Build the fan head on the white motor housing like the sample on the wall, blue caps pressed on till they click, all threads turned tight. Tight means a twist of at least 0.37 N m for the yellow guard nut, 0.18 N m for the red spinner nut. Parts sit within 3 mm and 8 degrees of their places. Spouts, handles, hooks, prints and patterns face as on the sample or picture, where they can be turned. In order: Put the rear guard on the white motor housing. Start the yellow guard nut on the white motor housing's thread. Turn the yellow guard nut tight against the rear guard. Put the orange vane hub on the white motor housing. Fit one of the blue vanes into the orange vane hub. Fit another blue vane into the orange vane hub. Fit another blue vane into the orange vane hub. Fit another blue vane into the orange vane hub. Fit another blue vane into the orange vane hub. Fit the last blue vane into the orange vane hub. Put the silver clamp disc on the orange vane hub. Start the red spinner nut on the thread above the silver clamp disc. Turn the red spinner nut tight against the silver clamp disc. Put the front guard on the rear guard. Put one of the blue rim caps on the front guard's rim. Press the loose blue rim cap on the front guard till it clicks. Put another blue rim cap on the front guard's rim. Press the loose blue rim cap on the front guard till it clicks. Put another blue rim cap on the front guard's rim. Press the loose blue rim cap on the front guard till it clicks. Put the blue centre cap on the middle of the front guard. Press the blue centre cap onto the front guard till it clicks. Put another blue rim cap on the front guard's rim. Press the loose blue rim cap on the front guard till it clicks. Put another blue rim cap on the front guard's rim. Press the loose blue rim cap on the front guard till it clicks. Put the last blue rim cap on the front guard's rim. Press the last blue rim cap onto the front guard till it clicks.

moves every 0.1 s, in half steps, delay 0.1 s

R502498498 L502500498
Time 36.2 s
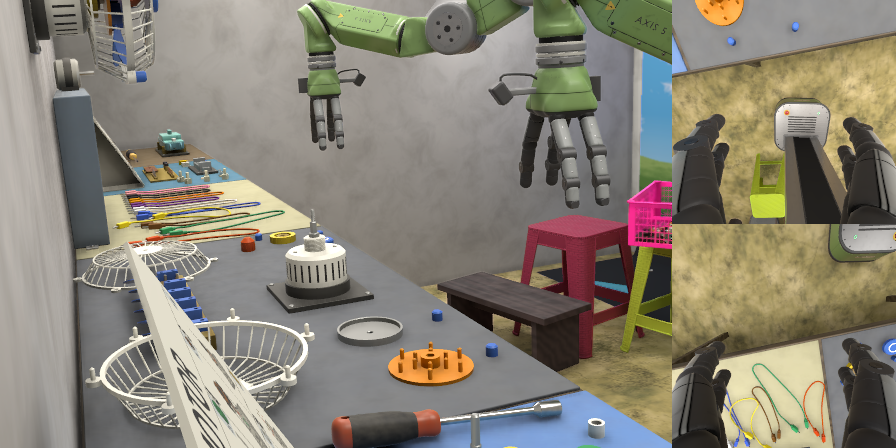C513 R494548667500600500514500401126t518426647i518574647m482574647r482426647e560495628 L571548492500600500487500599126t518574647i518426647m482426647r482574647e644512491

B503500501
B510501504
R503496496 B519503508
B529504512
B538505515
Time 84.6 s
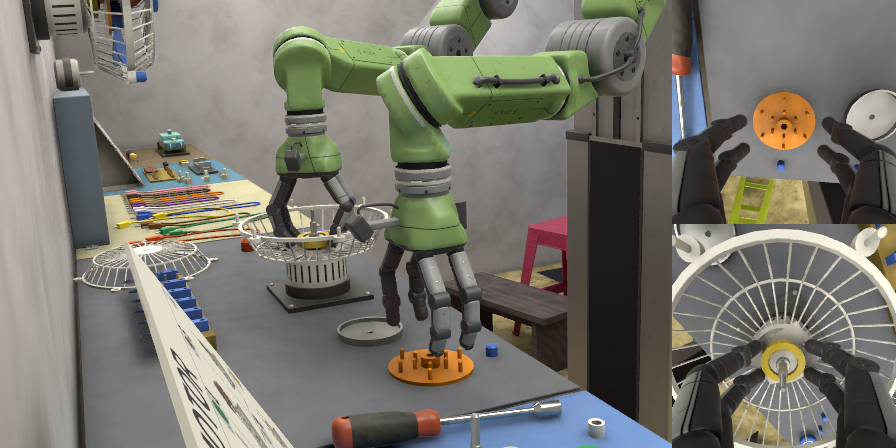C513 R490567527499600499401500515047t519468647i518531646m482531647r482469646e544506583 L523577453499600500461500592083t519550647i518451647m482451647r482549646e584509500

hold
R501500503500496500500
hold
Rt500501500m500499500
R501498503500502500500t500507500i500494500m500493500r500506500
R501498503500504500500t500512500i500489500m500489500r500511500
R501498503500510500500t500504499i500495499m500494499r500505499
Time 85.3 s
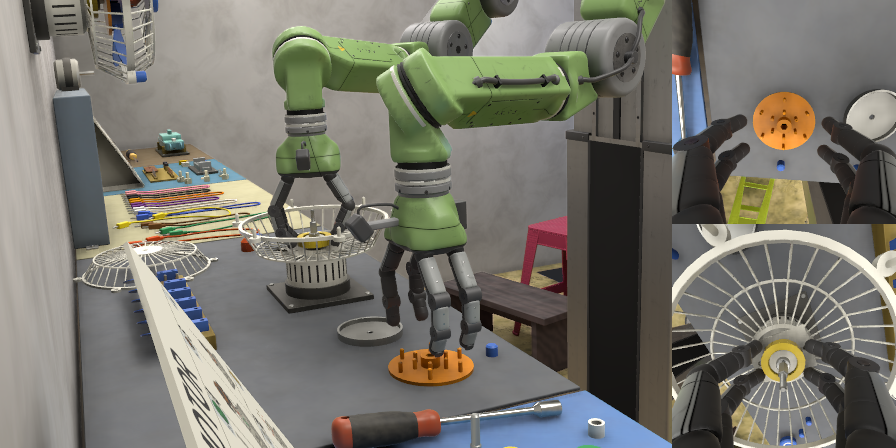C513 R490567527499600499400500502045t519470647i518530646m482530647r482470646e544504583 L523577453499600500461500592083t519550647i518451647m482451647r482549646e584509500

R501500503500516500500t500507497i500489497m500488496r500511497
R501500503500546500500t500512495i500483494m500483493r500517494
R501498503499586502500m500483494r500517495
R501498503499612502500t500508498i500488497m500490497r500512497
R501498503500620500500t499509497i500487496m500488496r500514496
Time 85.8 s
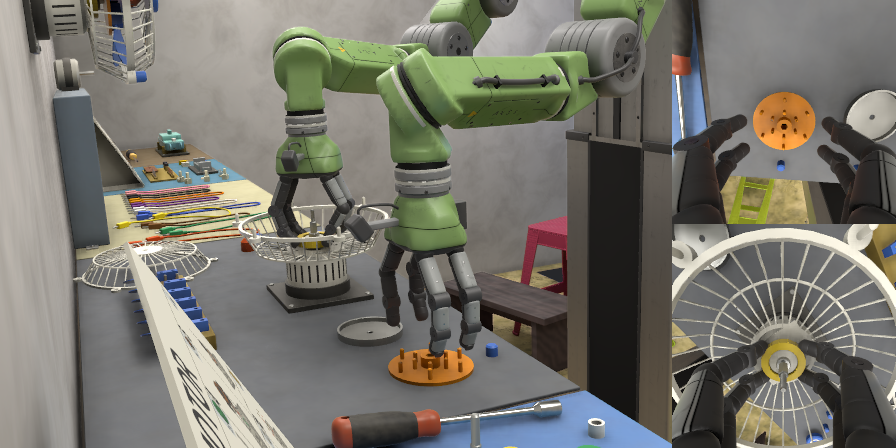C513 R490567527499600499406500535032t519476646i518524645m482522645r482476645e544506583 L523577452500600500461500592083t519550647i518451647m482451647r482549646e584509500

R501498503500620500500t499511497i500485495m500486496r500516495e497500497 Le498502499
R499498502500620500500t499512497i500483495m500485496r500517495
R501498503499620502500m500485495
R501498503499620502500
R499498502500620500500t500512496i500484495
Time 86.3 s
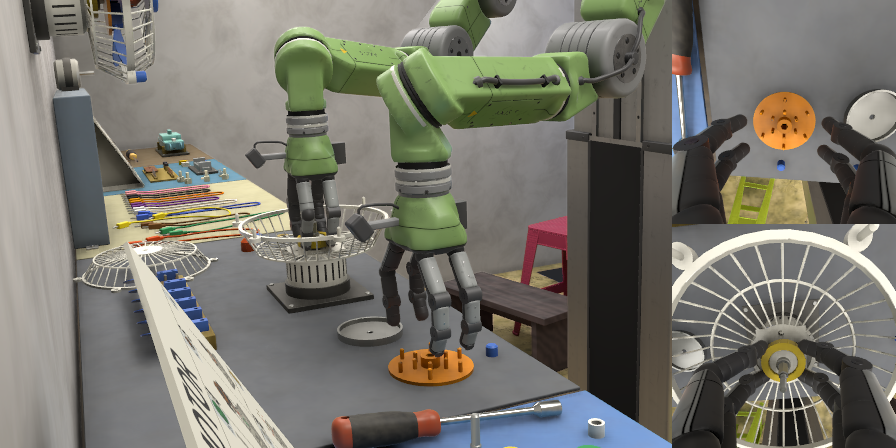C513 R490567527499600500484500599032t519476646i518523646m482522646r482476646e544507582 L523577452499600500461500592083t519550647i518451647m482451647r482549646e584510500

R499498502500622500500
R499498504500622500500
R499498504500620500500
R499498504500620500500
R500498504500620500500
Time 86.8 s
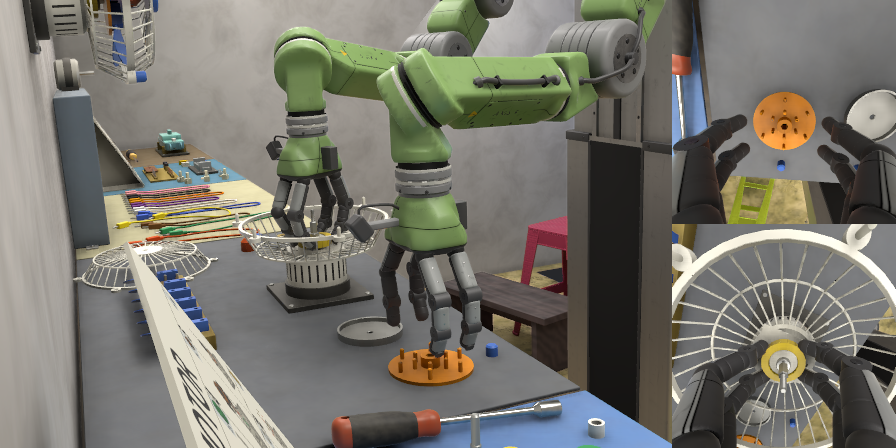C513 R490567527500600501579500562031t519476646i518523646m482522646r482476646e544509582 L523577452499600500461500592083t519550647i518451647m482451647r482549646e584510500

R500498504500620500500
R500498504500620500500
R500498504500622500500
R500498504500620500500
R500498504500620500500
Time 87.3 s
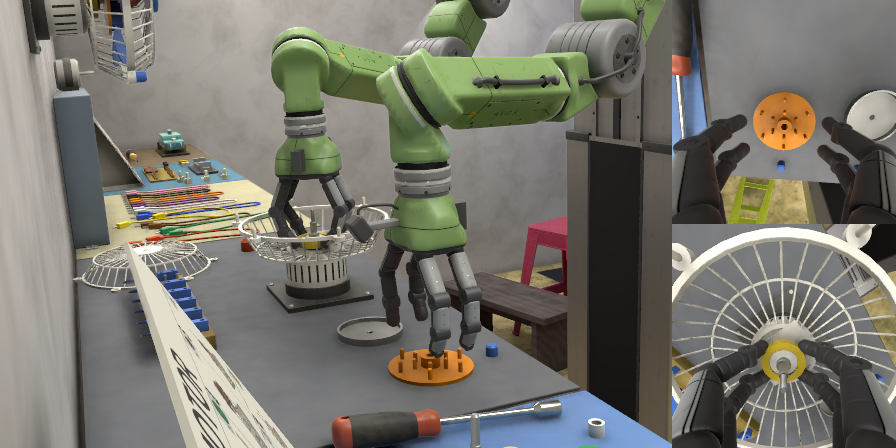C513 R490567526501600501593500462031t519476646i518524646m482523646r482476646e543511581 L523577452499600500461500592083t519550647i518451647m482451647r482549646e584510501

R500498504500620500500
R500498504500622500500
R500498504498620499500
R500498504498620499500
R501498503500620500500
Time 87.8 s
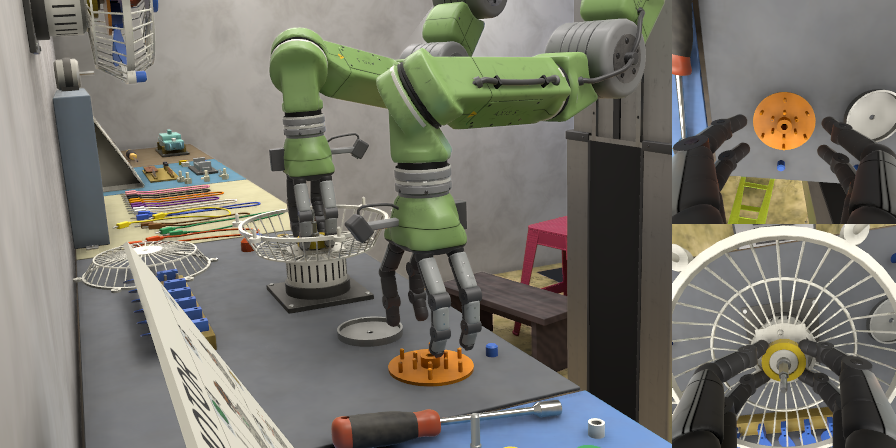C513 R490568527501600500512500401032t519476646i518524646m482523646r482477646e543513582 L523577452499600500461500592083t519550647i518451647m482451647r482549646e584510501

R501498503500620500500i500482494m500484495r500517494
R501498503500620500500
R501498503498620499500
R501498503500620500500
R501498503500586500500
